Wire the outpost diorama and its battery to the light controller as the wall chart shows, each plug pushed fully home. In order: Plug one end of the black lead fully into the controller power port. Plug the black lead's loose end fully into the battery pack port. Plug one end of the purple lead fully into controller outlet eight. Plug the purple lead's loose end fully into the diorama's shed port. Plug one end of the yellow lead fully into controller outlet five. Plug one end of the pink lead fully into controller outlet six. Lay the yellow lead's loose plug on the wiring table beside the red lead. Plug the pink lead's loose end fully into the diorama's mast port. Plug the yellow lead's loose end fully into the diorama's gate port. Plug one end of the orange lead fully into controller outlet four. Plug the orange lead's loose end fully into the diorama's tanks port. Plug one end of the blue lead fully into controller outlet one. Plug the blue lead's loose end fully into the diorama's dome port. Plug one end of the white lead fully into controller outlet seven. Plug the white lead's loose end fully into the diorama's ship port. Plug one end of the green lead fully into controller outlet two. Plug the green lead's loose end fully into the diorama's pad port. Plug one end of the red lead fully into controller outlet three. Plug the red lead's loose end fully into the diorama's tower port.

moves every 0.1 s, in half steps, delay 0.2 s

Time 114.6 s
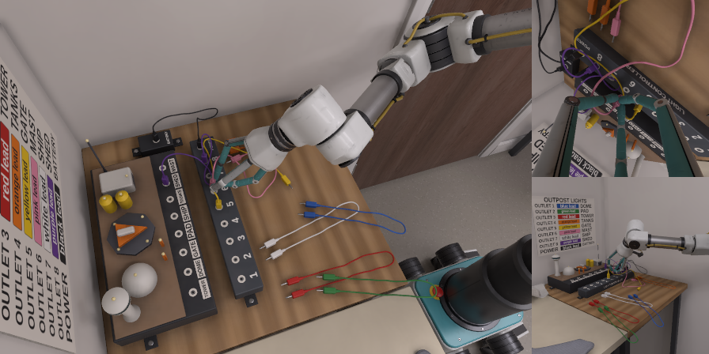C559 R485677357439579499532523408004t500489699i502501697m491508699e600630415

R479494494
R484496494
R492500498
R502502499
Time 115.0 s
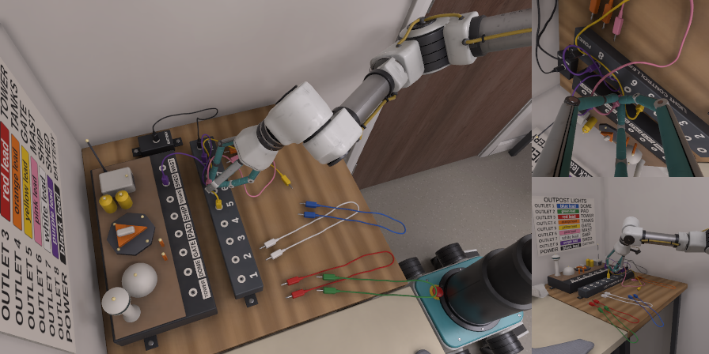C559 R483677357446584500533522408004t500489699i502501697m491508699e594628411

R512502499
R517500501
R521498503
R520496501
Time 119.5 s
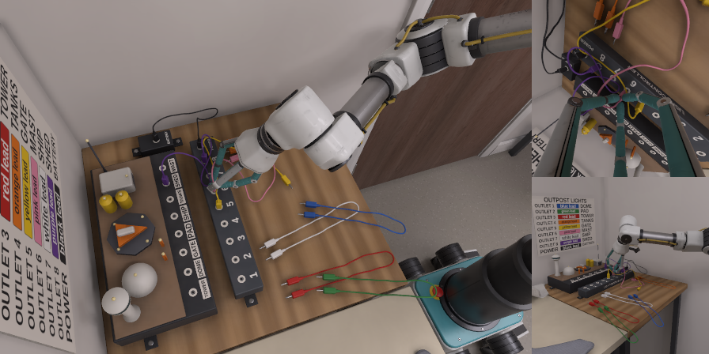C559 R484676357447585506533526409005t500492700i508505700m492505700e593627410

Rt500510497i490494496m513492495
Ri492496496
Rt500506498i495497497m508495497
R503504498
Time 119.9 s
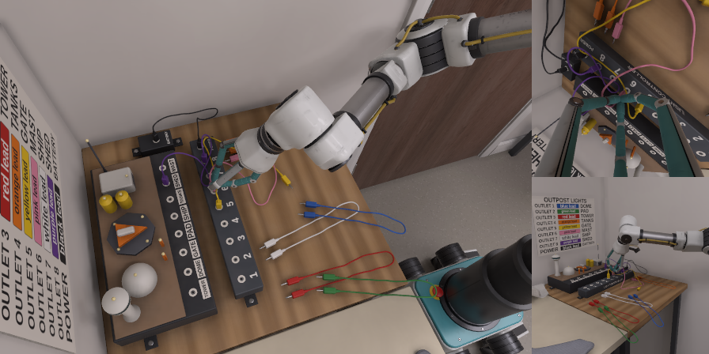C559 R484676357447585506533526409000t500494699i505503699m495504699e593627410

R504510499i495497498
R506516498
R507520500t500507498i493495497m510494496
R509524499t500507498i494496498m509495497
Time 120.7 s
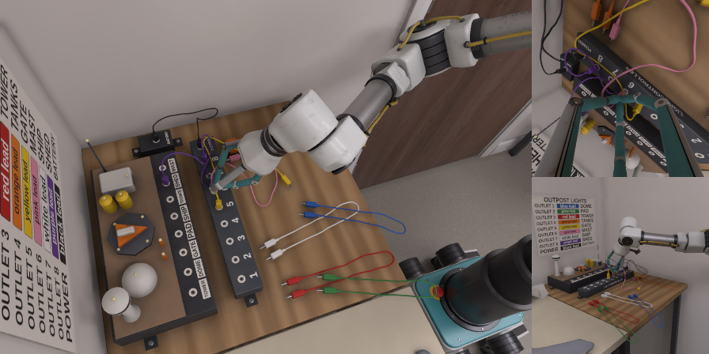C559 R485678357446584506532527409000t500494699i504503698m494503699e594628410

hold
hold
R504510499
R504496499t500504498i497498498m507497497e499502496
R509484499t500497500i504502500m500502499
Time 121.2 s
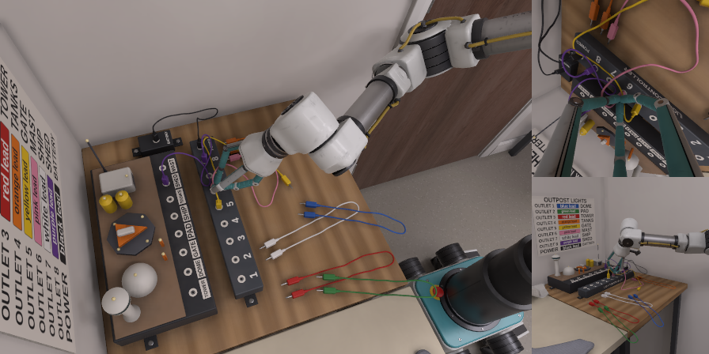C559 R486679357445584506532527409000t500494699i504503698m493502699e595629410

R519470497t500491500i509505501m494505500
R533446495t500489501i509505501m492506501
R544426495499502498500m493504501
R551412497493510497500
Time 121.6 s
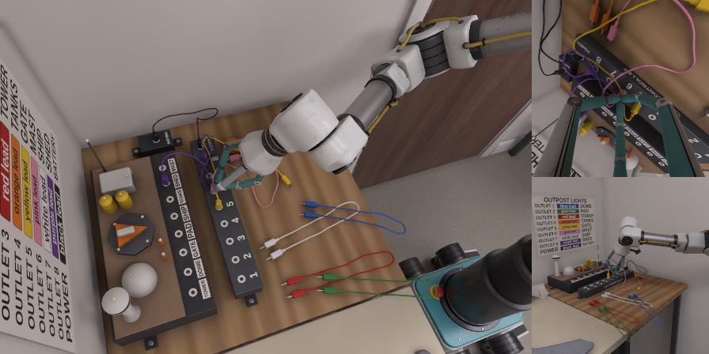C559 R487677357447585506533527409005t500491699i508505698m493504699e595629410

R555412504482522495500
R563434516463546488500
R569462528447568482500
R572482536438584476500
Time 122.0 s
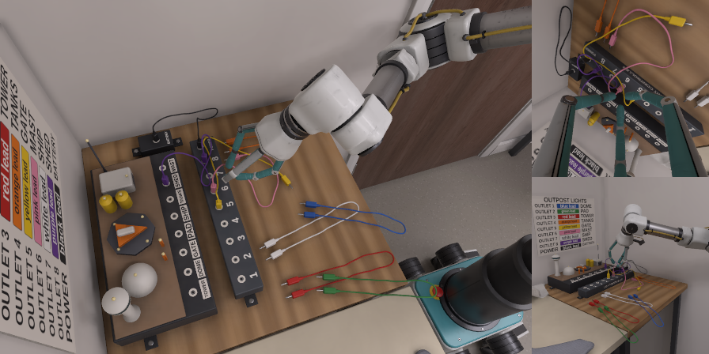C559 R495663356448585505528522406020t500483699i514508699m486508700e595626414

R574494539436592473500
R577508540440596468500e554542502
R576526538443596466500t500497500i503501500m497502500e557518532
R569554536451588466500e561518534
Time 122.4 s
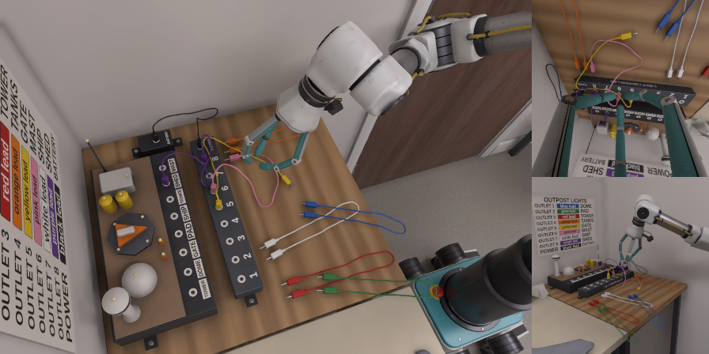C559 R508659362459591494481486403020t500483699i514508699m486508700e603632416

R559580531462576468500i502501500
R539598519476550478500
R522600507488526489500
R508580502
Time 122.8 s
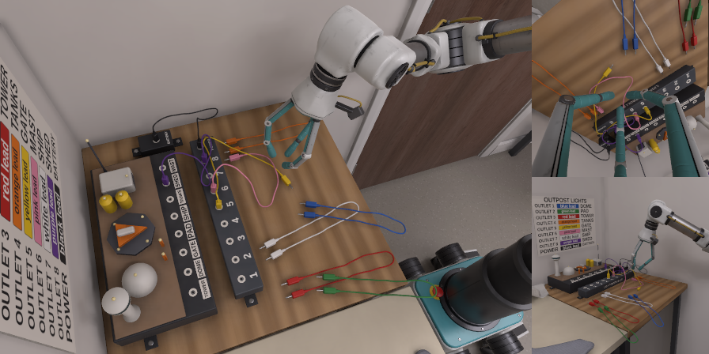C559 R521668368473595483430468436026t500481699i517509699m483510700e614637420

R504554499
R502526499
R502510499
hold
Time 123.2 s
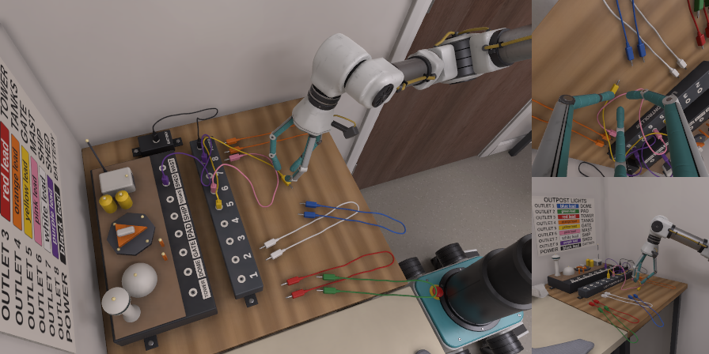C559 R524683369476595481422469446026t500480699i517510699m483510700e621642419

hold
hold
R503512498
R503526498500498500500
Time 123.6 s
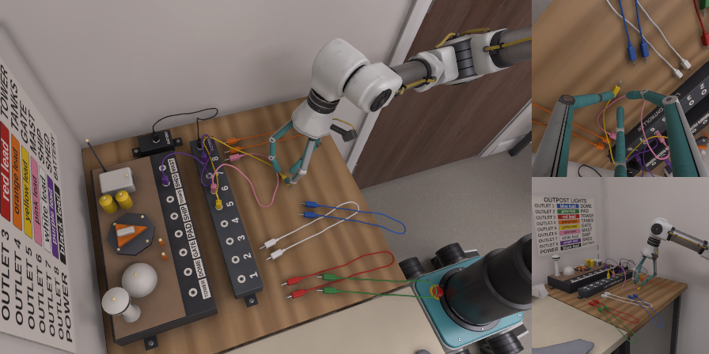C559 R524685369475595481422469446026t500480699i517510699m483510700e622643418

R505534497
R503530498
R503522498
R502512499
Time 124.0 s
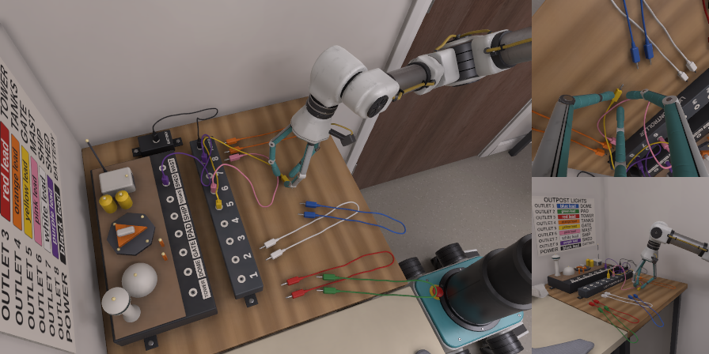C559 R524690368476595481422469446026t500480699i517510699m483510700e623643418

R502504499
hold
Rt500501501i498499500m503498500
Rt500503501i496498500m505497500
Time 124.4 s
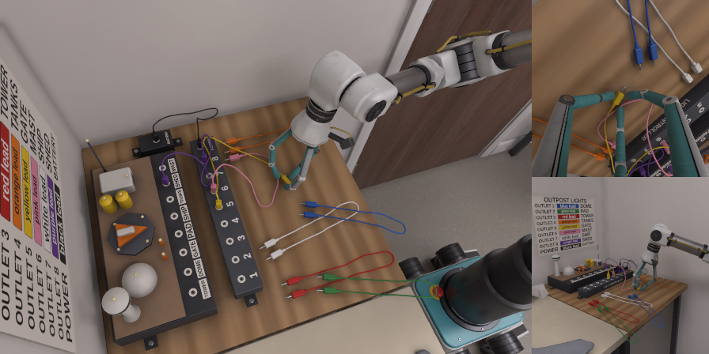C559 R524692369476595481422469445025t500481699i517510699m483510700e624644418

Rt500503501
Rt500504500i496498500m505497500
Rt500499500i496497500m501499499
Rt500502499i498498499m503498498
Rt500506498i493495497m508494496
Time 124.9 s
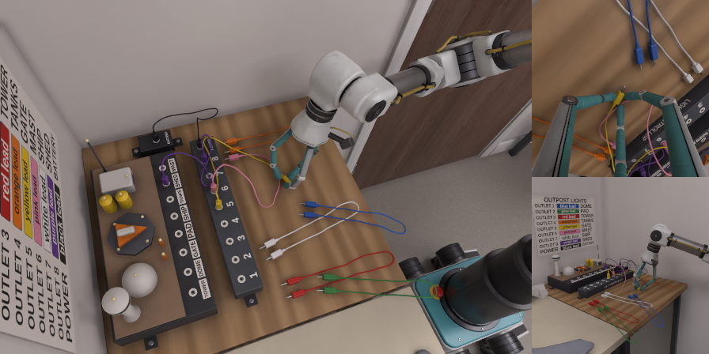C559 R524692369476595481422469445018t500485700i513508700m487508700e624644418

Rt500511497i489493495m514491495
Ri489493496
R503494498
R503490498
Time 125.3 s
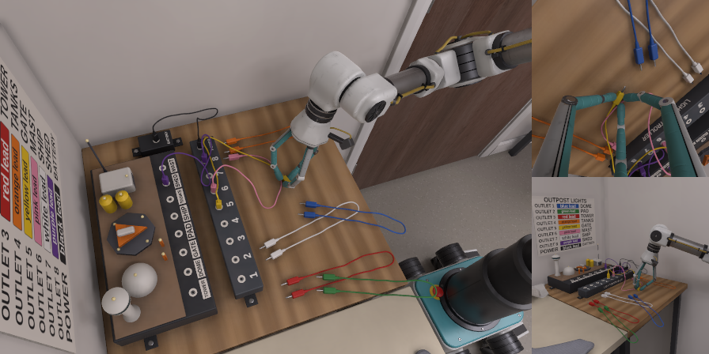C559 R524692369476595481422469445011t500486699i508507698m492507698e624644418

hold
Rt500506498i498496499m502495499
R502494499
hold
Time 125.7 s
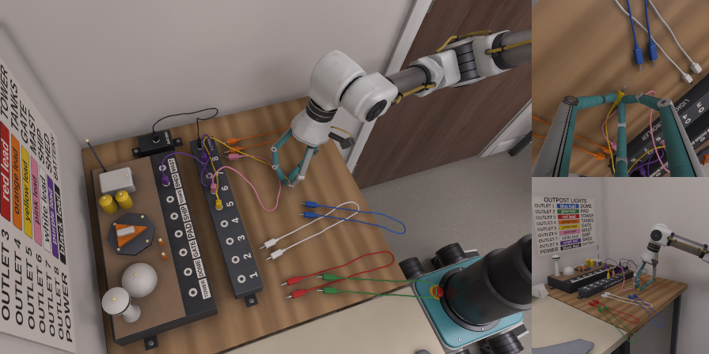C559 R524691368476595481422469445006t500487699i505506697m496506697e624644418

hold
R499496496502504499500
R498496489502510499500
R492496474502524496500
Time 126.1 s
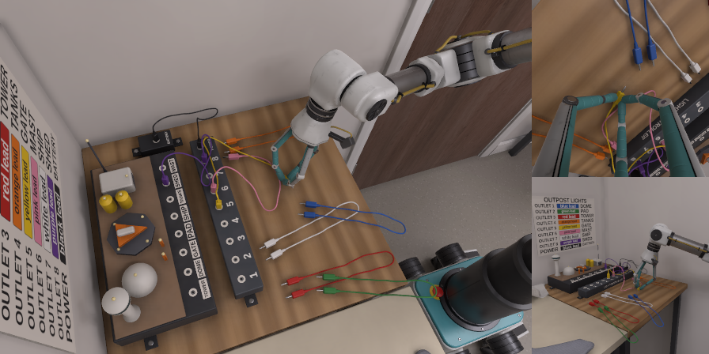C559 R524691369476595481422469445006t500487699i505506698m495506698e624644418

R486498461501540494500
R480496444504558495500
R475496433504570495500
R472496425503576498500
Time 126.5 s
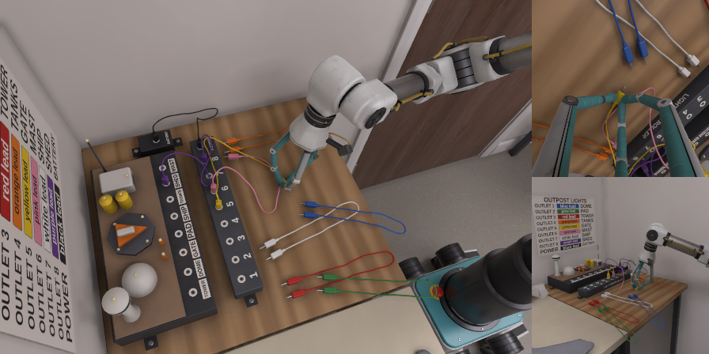C559 R523691365475596485415471456006t500487699i505506698m495506698e621646413

R472496425504578499500
R472496425504580502500
R473496427503578505500
R475496433503570508500
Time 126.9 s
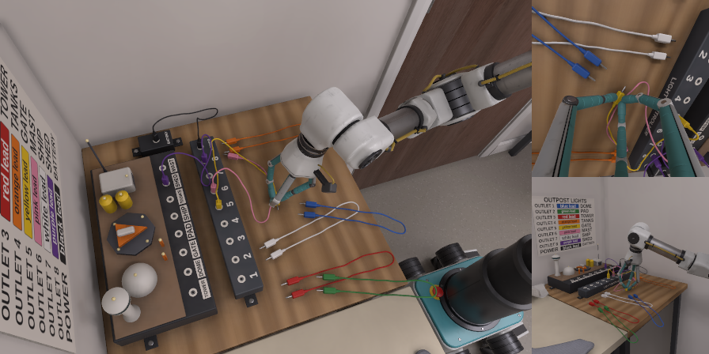C559 R517691354474597498403474498006t500487699i506506698m495506698e614651393

R480496444503558508500
R487496463502540506500
R493498478501524504500
hold
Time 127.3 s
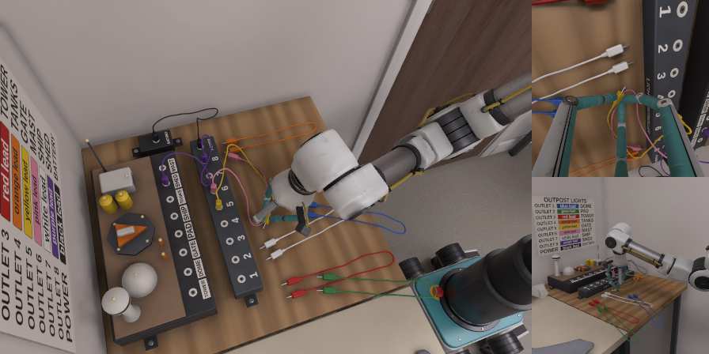C559 R512691343473596511413471539006t500487699i506506698m495506698e608652373

R501498497
hold
hold
R505492497
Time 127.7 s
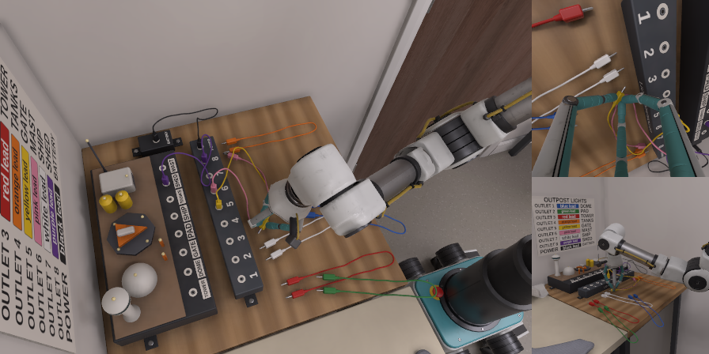C559 R511691340473595514418469548006t500487699i506506698m495506698e607651368

R508488494
R519484485499500503500
R531482475499500506500
R546484465498500508500
R553488457498500508500
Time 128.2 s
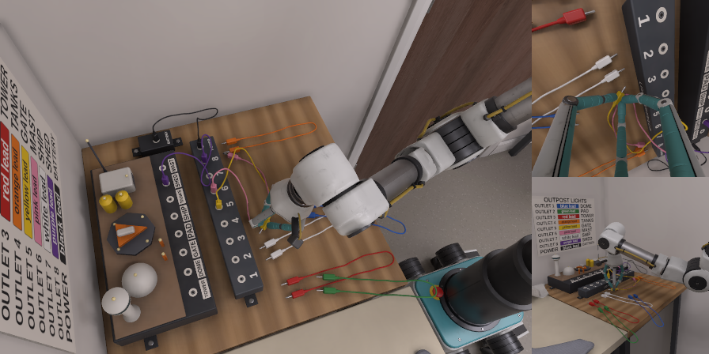C559 R511690340473595514418469548006t500487699i506506698m495506698e608652368

R557494455497500509500
R557496452497500509500
R558500454497500509500
R557502455498500508500
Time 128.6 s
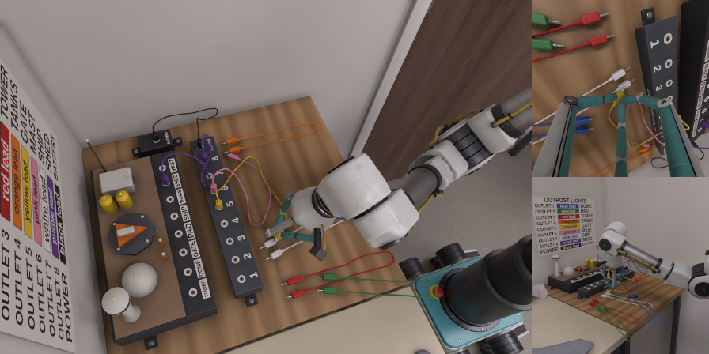C559 R520687332468594513419466548006t500487699i506506698m495506698e615655366

R552508458497500507500
R543510464497500507500
R531514477e525508505
R517512486
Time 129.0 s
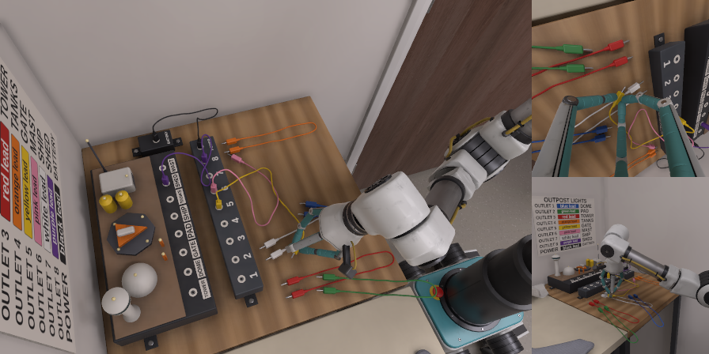C559 R528688325463592511421462549006t500487699i506506698m495506698e624659364

R508508494
hold
R503498498
hold
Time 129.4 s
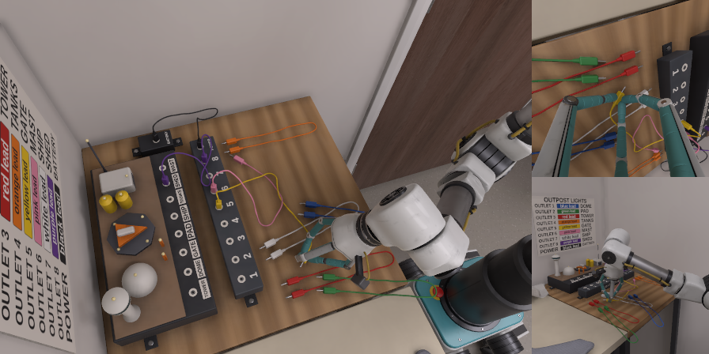C559 R533691321461591510422461549006t500487699i506506698m495506698e628660364

hold
R502500499
R502504499m503495498
Rt500503499i501498499m499497499
Rt500497500i507501501m492501501
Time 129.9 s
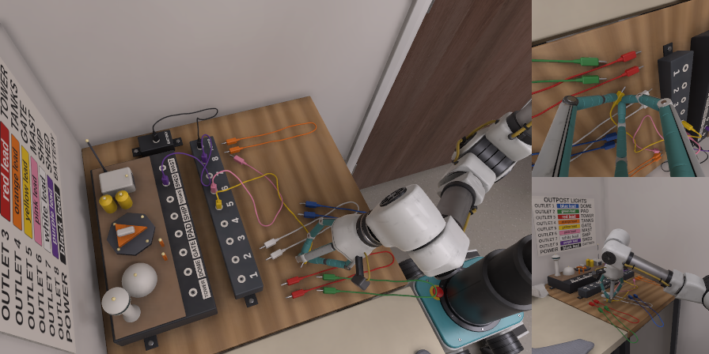C559 R533691321461591510422461549006t500487699i506506698m495506698e628660364

Rt500493501i511504502m487504502
Rt500493501i511504502m487504502
Rm489504502
Rm495501500
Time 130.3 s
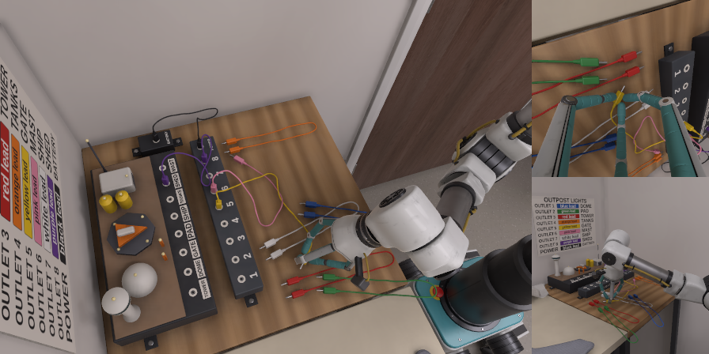C559 R533691321461591510422461549011t500485699i509506698m493507698e628660364

Rt500497501m499500500
R502498499m502499500
R502488499t500496501
R502474499
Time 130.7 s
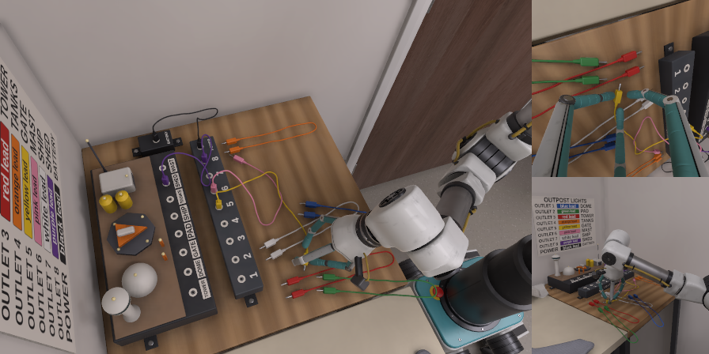C559 R533691321461591510422461549028t500482699i518510700m480511699e628660364

R502452499
R503436501501502502500t500504500i497499500m503499500
R497426509499506503500t500504499i496498499m504498499
R487428523498514504500t500509497i490495497m509495497
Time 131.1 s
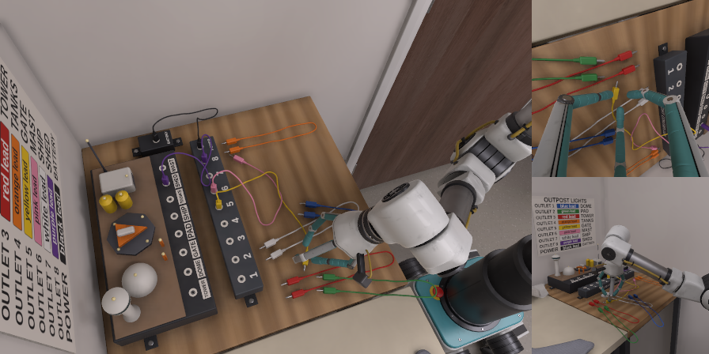C559 R533688321461591510422461549029t500478700i518510700m482510700e627660363

R467450558494530509500t500502500i499499500m501499500e477492506
R449476589493546514500t500504499i496498499m504498499e487496521
R433494616490558521500t500498502i503502502m497502502e493498529
R428498627488564525500t500499501i502501501e496500527
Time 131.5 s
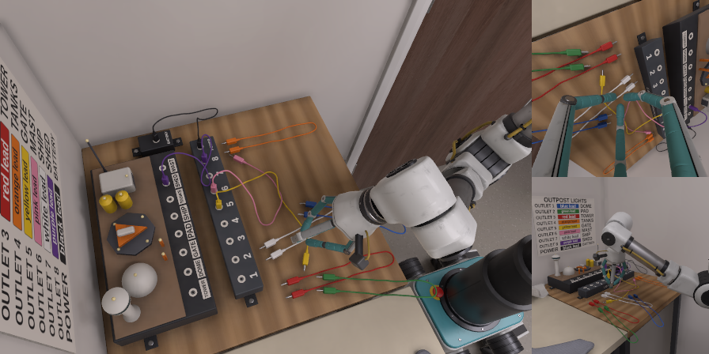C559 R529675328459590513430460559016t500485699i512507698m488507698e623658361

R426500634484566527500t500498501e495500525
R426500634484566530500e494498523
R426498634485564532500e492496520
R428500627483560533500e488494518
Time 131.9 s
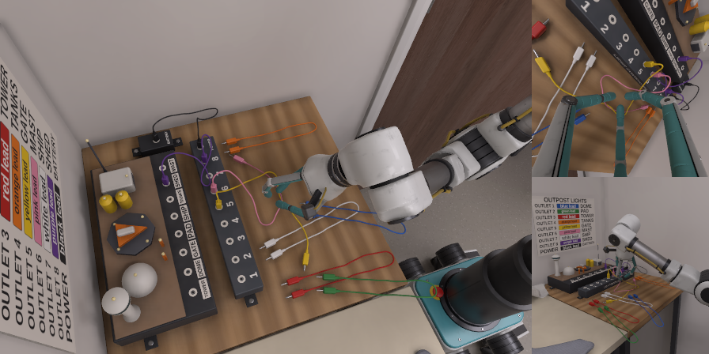C559 R515675352453585523465459584019t500484700i514508699m486508700e621658366

R437508611484552530500e491496516
R450520591488542525500e496498515
R468538557492526517500
R486548526
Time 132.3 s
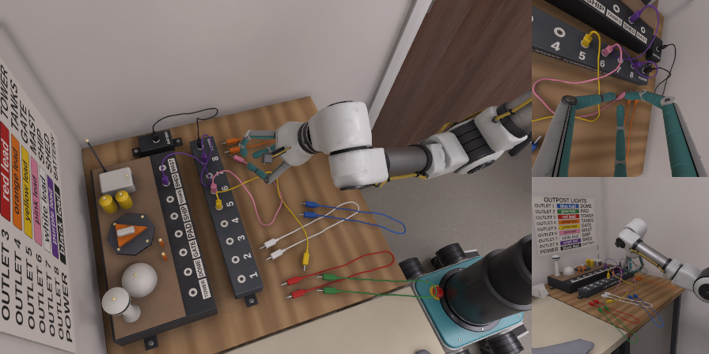C559 R502676374448580532505466594020t500483700i514508699m486508700e620657369

R497546507501504504500
R502536499
R503520498
hold
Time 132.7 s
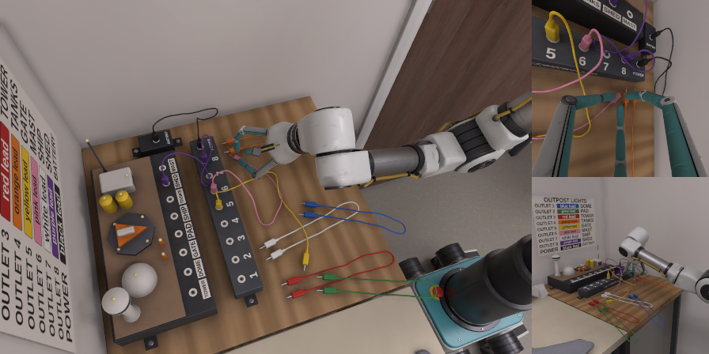C559 R499684380447577535515468594020t500483700i514508699m486508700e621658370

hold
hold
R502508506501492502500
R502520513501486502500
R497526517501486502500
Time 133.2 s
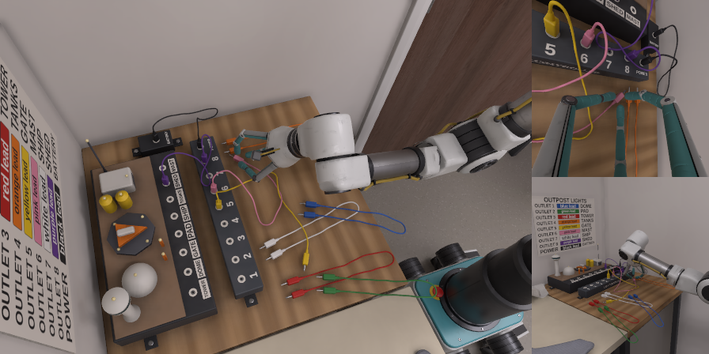C559 R499686380447577535515468594020t500483700i514508699m486508700e622658370

R492524513
R490518507
R495510503
R498502501
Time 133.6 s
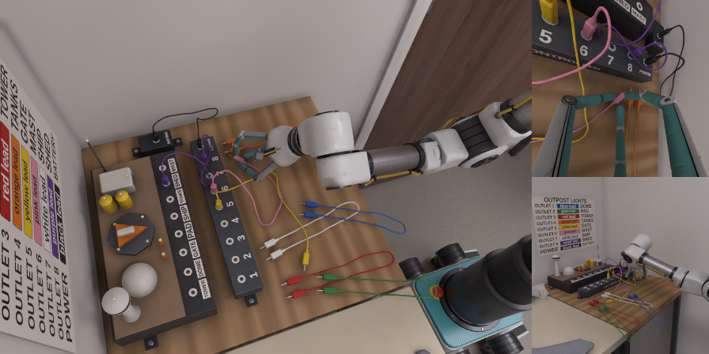C559 R498691382444577531508467594020t500483700i514508699m486508700e625659374

hold
hold
Rt500502500i498499500m503498500
Rt500504500i496497500m505497500
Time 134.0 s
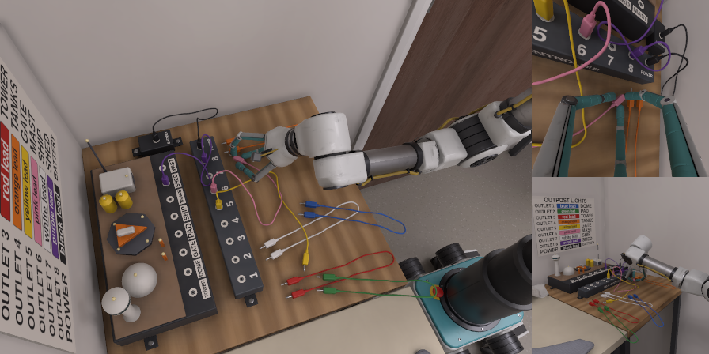C559 R497692383444576531508468594019t500484699i514508699m486508700e624659374

hold
Rt500500501i496497500m501499500
Rt500498500i496498500
Ri495498500m500499499
Ri495498500
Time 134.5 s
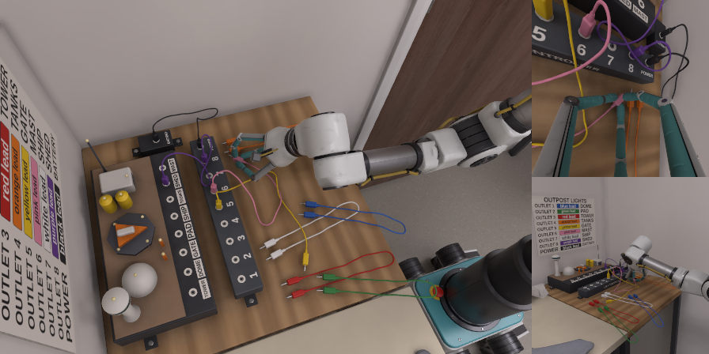C559 R497692383444577531508468594012t500487699i511506699m489507700e624659374

Rt500501500i498499499m503497499
Rt500506499i493496497m509494497
Rt500507498i491495496m510494496
Rt500507498i490495496m510494496
R502492499i489495496m510493496
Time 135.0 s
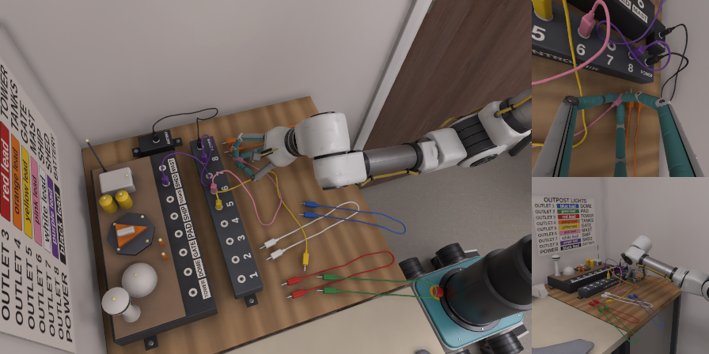C559 R497692383444576531508467594009t500487699i508504699m490506700e624659374

R502482499t500507498i490495496
R502468499e489496505
R503456498t500505498i499499499m507494497e486494507
R502456499i501500500
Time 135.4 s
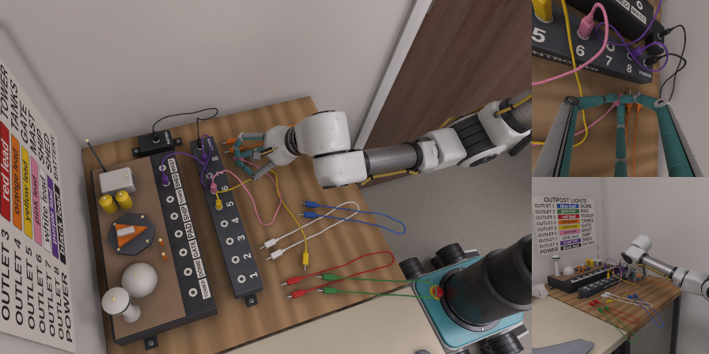C559 R497691383444576531508467594005t500488699i504502698m491506699e624659374

R502462499i501500501m507493497
R502478499m506492497
R503488498
hold
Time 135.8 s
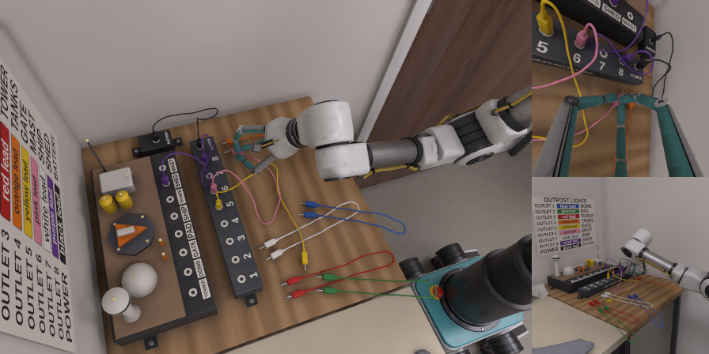C559 R497684383444576531508468594005t500488699i504502698m491507699e622658375

hold
hold
R502480499t500508497i495497498m509489495
R502458499500498500500t500509497i494497498m510489495
R499422498503494498500m510488495
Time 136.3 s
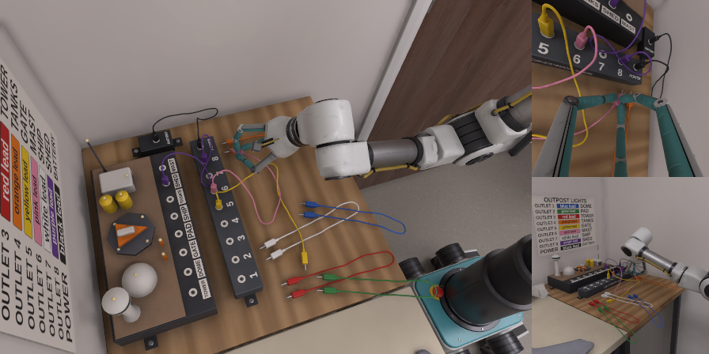C559 R497683383444577531508468594006t500488699i504502698m491506699e622658375

R495396496508486494500i496498498e450476514
R487382494518470488500
R478388493528452481500
R470418491539434476500
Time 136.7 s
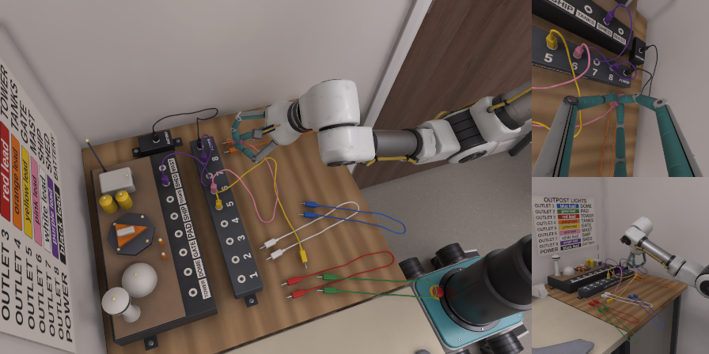C559 R496669383443577530502464593004t500488699i503501698m491505699e617656375

R463452488547420473500t500511496i495497498m512487493
R458480487552410473500t500512496i494496498m514486493e453450584
R457492486553406472500t500514495i492495497m515485492e457446586
R455496487556402472500
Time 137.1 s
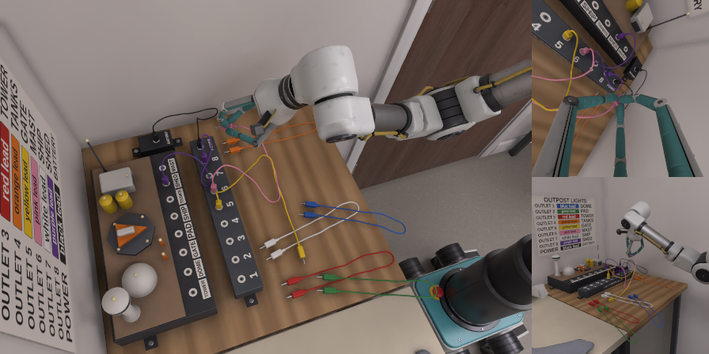C559 R490657381443578526459446573004t500488699i503501698m491505699e606648384

R457496486555402475500i493496497m515484492
R457496486557400477500
R457496486556400480500
R457496486555400482500
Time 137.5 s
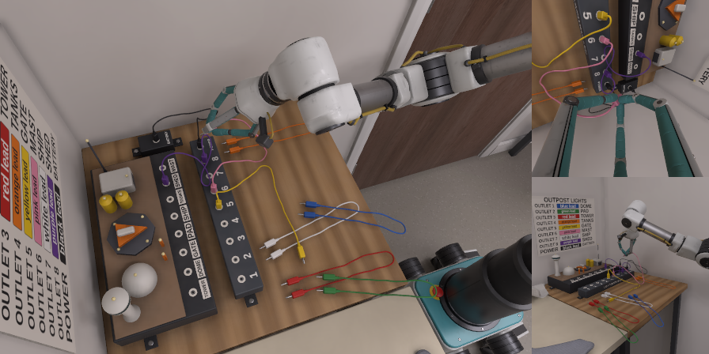C559 R481656378443580520422440515004t500488698i502501698m491505699e598638398

R455496487557400484500i494496498
R457496486556398487500
R455496487557398488500
R457496486558398490500t499513495i495497498
